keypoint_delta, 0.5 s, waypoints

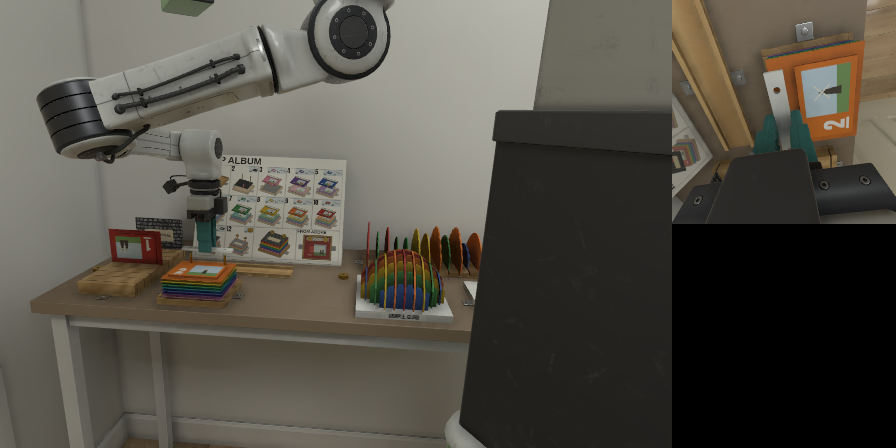R -287 298 907, 0 100 0, -6 0 -100, 17. Base. Camera 372, 1 25 97, 100 -4 0

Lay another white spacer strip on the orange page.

R500511500499501493500501507 B500500500
